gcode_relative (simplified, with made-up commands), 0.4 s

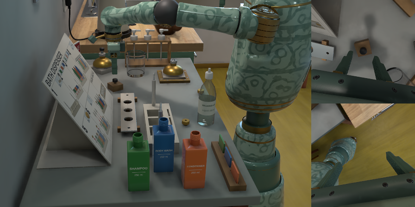R 215 -410 262, 1 0 -100, 0 -100 0, 110. L 597 143 91, 0 0 -100, 34 -94 0, 50. Base. Camera 106 1564 651, 20 -88 -43, -97 -22 1

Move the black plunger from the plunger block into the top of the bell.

T2 G91 G1 X-0.4 Y-0.4 Z-30.6
